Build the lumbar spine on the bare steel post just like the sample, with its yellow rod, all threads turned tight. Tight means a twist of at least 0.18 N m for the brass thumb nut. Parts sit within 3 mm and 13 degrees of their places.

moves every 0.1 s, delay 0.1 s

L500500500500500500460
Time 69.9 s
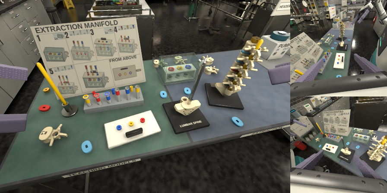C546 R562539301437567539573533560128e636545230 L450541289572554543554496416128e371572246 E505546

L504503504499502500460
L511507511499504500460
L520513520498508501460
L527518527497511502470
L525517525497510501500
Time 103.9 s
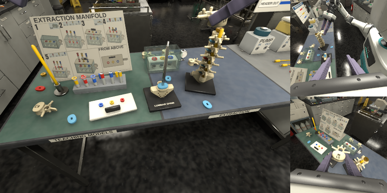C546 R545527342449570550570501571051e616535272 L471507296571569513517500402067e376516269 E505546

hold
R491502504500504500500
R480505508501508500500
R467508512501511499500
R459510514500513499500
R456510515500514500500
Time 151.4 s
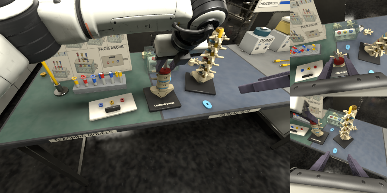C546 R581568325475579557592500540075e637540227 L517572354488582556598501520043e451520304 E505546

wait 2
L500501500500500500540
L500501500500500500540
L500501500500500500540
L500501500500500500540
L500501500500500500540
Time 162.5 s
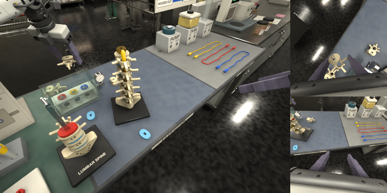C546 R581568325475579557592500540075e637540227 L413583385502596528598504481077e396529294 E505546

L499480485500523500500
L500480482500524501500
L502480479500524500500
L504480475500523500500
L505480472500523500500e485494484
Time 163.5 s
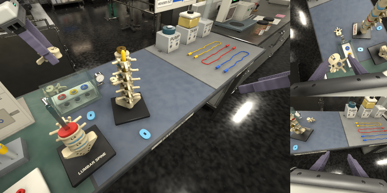C546 R581568325475579557592500540075e637540227 L417562358523596519550505414077e380525278 E505546

L516482455498524499500
L516482455498523498500
L516483456498523499500
L516484458498524499500
L517484460498524499500e499493496
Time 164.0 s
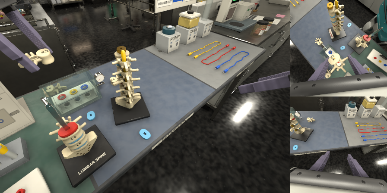C546 R581568325475579557592500540075e637540227 L426552334529595505508503400077e376524272 E505546

L516484463498523500500
L515485466498523500500
L514486470498524500500
L514487473499524500500e505489503
L514488474500523500500e505481499
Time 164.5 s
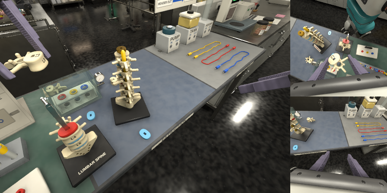C546 R581568325475579557592500540075e637540228 L434544314528595489463500407077e376521272 E505546

L513488476500523501500e506477497
L512488479500523501500e508477498
L511489481499523500500e509478499
L511491482500523500500e509479499
L511492483500523500500e510480499
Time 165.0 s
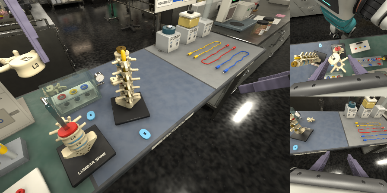C546 R581568325475579557592500540075e637540227 L442537300519596477423500436077e380509271 E505546

L511493484500523500500e511482500
L511495486501523500500e511484501
L510500488501522500500e509489503
L508507489500518500500e506496505
L505513493500512500500
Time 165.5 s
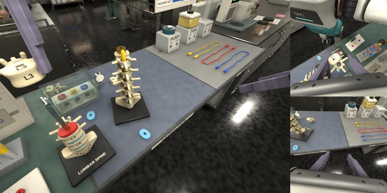C546 R581568325475579557592500540075e637540228 L447535292507596473403500474077e385500271 E505546

L503515497500506500500
L501512499500502500500
L500507500
L500503500
hold
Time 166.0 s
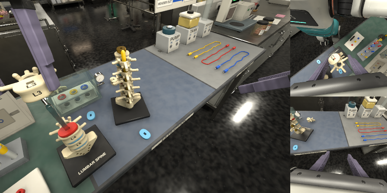C546 R581568325475579557592500540075e637540227 L448541291504596472402499483077e385502273 E505546

hold
L500500500
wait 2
L499503500500501500500
L499506500
L499505501
L500503501
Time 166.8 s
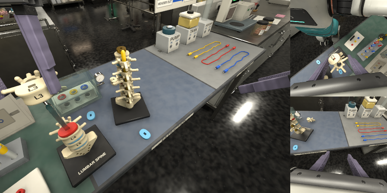C546 R581568325475579557592500540075e637540227 L448543291504596472401500483077e385503273 E505546

L499502501
L498502501
L500501499
L502502498501500500500
L501501499
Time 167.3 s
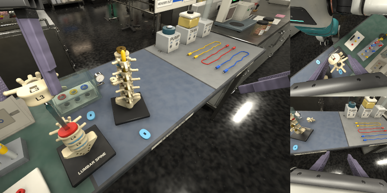C546 R581568325475579557592500540075e637540227 L448544291504596473401500483077e384504273 E505546

L499500501
L498501502
hold
L499501501
hold
L499501501
hold
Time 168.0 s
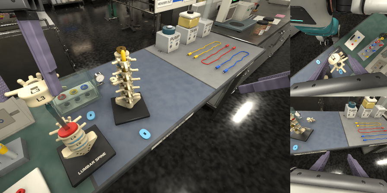C546 R581568325475579557592500540075e636540228 L448545291505596473401500483077e384504273 E505546

L499501501500500500500
L499504501499500499500
L500507500498500499500
L500510500499498499500
L500510500500497500500
L500507500
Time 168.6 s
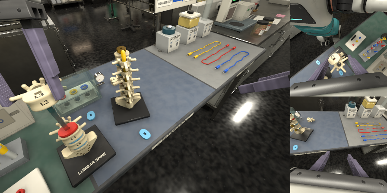C546 R581568325475579557592500540075e637540227 L448548291507595471402502482077e383506273 E505546

L500505500500500500500
L501503500500503500500
L501501500500505500500e502497500
L501501500500502500500
L500502500500499500500
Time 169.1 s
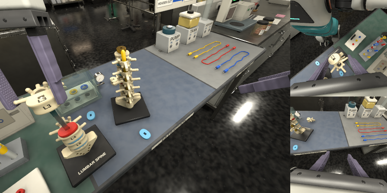C546 R581568325475579557592500540075e637540227 L448550291505596471401501485077e383506273 E505546

L500502500500498499500
hold
hold
L500512500501500501500
L500527500502500502500
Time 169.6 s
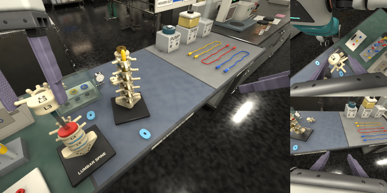C546 R581568325475579557592500540075e637540228 L448551291506596471401502483077e382507272 E505546

L500539500
L500544500e494514501
L500533500
L500517500501500500500
L500508500
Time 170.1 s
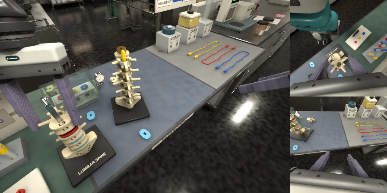C546 R581568325475579557592500540075e637540227 L448570291505596472401500483077e380513273 E505546

L500504500
hold
hold
L500501500500500500524
hold
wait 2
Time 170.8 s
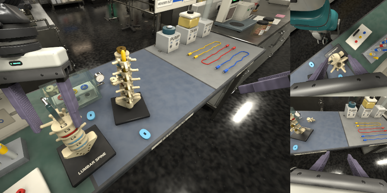C546 R581568325475579557592500540075e637540227 L448571291505596473401500483089e379514273 E505546

hold
hold
L500492502
L499478506
L498469511501494500500
L496466514502485500500
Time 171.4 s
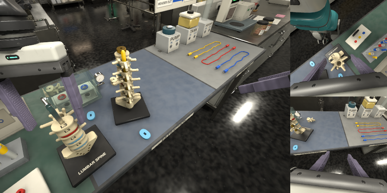C546 R581568325476579557592500540075e637540227 L448567292505596473401500483101e380513273 E505546

L495472514502480500500e498490491
L496483512502477500500
L497492510502476501500
L496497509502477501500
L496499508502477501500
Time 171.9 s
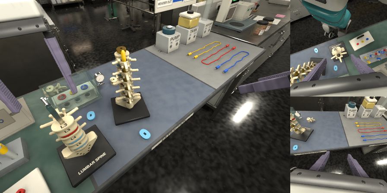C546 R581568325475579557592500540075e637540227 L446555298513597479412501452101e379510269 E505546

L496501508502477502500
L496501508502477502500e495499491
L496501508502477501500e495499490
L495502507502477501500
L495503507501477502500
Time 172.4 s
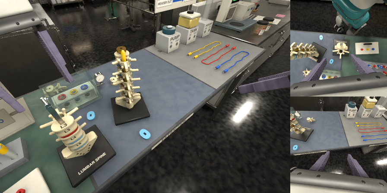C546 R581568325475579557592500540075e637540227 L443555303517598491445502417101e376510264 E505546

L495502507501477502500
L495502508501477502500
L495502507500477502500
L495503507499477502500
L494502507499477502500e500495496
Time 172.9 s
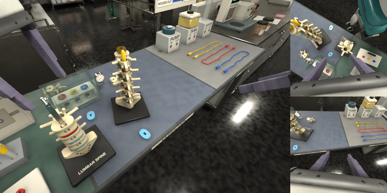C546 R581568325475579557592500540075e637540227 L441556307516599500486502401101e374511262 E505546

L494501508500477501500
L494501508500477501500
L494502508499477501500
L495502508498477501500
L496503508498477500500
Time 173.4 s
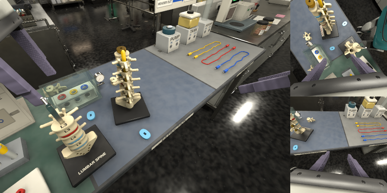C546 R581568325475579557592500540075e637540228 L438557311513599504526501403101e374510261 E505546

L496504508498477500500
L497506509498477500500
L499508509499477500500e503496502
L501510509499477500500e504494502
L502512509499477501500
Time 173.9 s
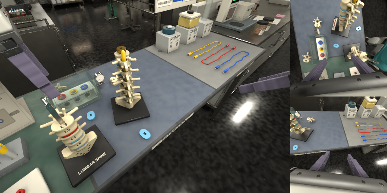C546 R581568325475579557592500540075e637540227 L436560316510599506568497427101e375509262 E505546

L503514509499477501500
L505516508498477501500
L505517508498477501500
L506519508499477501500
L506520507499477501500
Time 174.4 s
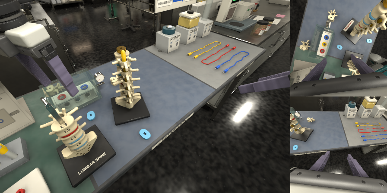C546 R581568325476579557592500540075e637540227 L437567320506600506591497460101e379506267 E505546

L507521507498477501500
L507522507498477501500
L508524507498477501500e510504516
L508526507498477501500
L508530507497478500500
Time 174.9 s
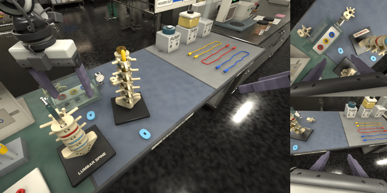C546 R581568325476579557592500540075e637540228 L442580325501600503600499507101e384506274 E505546

L507534506498480500500e508512516
L505533504499485500500e504517514
L503528502499492500500
L501519501500497500500
L501510500
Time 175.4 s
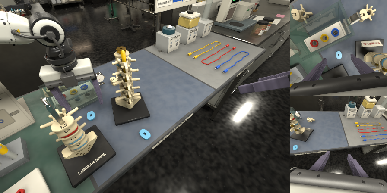C546 R581568325476579557592500540075e637540227 L445597327500600499592501538101e388513282 E505546

L500504500
hold
L500500500
hold
hold
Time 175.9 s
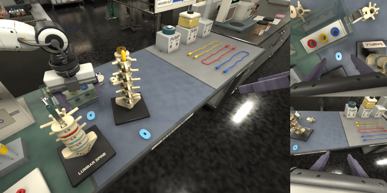C546 R581569325475579557592500540075e637540227 L445600328500600500592500539101e388514283 E505546

hold
L500511499500501500460
L501522497500502500460
L500525497500502500460
L500520500
L501512500500500499460e498512502
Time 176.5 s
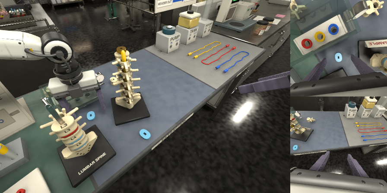C546 R581569325475579557592500540075e637540227 L445608327500600500593500537098e388516284 E505546

L500505500500500500480e496511500
hold
L500500500
hold
hold
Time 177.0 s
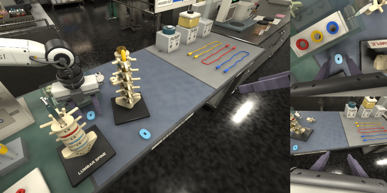C546 R581568325475579557592500540075e637540227 L445611327500600500593500536056e388520285 E505546

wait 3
L500500500500500500460
L500500500500500500460
L500500500500500500460
hold
hold
L500500500500500500462
hold
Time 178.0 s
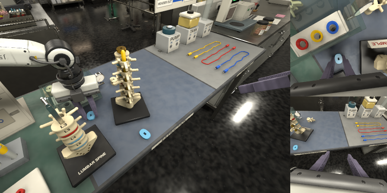C546 R581568325475579557592500540075e637540227 L445611327500600500593500536030e388520285 E505546

hold
L500494500
L499484500
L496472497500504499500
L492462493499510499500
L489460491499514500500
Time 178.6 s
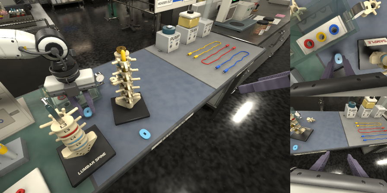C546 R581568325475579557592500540075e637540227 L444602326501600500595499532030e386518282 E505546

L488464489499516500500
L489466488499517500500
L493466489499517500500e495490488
L499464490499517501500
L506460492499517501500
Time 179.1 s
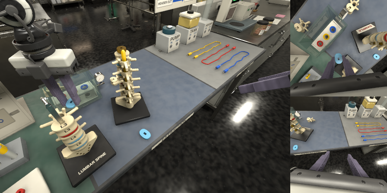C546 R581568325475579557592500540075e637540227 L439584321501600499600499505030e380514274 E505546

L512457492499517501500
L516456491500517501500
L518457488501517501500
L518459485500517500500e512479500
L515464481500517500500
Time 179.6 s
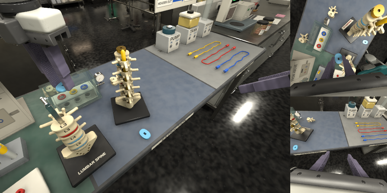C546 R581568325475579557592500540075e637540228 L445560315499600499596501472030e385505274 E505546

L511468478500517500500
L508473475500517500500
L506476473500517500500
L504480471499517499500
L502484471499517499500
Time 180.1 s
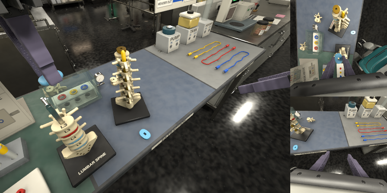C546 R581569325475579557592500540075e637540227 L452542301499600501580502440030e387498271 E505546

L501491475499514500500
L501500481499510500500e496499493
L500506489499506500500
L500508495
L500508499
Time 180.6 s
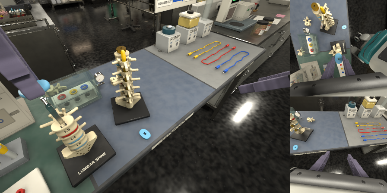C546 R581568325475579557592500540075e637540228 L452540290499600500566501425030e385497268 E505546

L500505500
L500502501
hold
hold
L500500500
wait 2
L500503499500502499500
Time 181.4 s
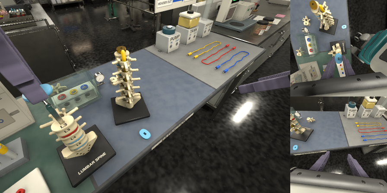C546 R581568325475579557592500540075e637540227 L452542291499600500566500425030e385498268 E505546

L499506499501503499500
L499506499
L500504500
L499502501
hold
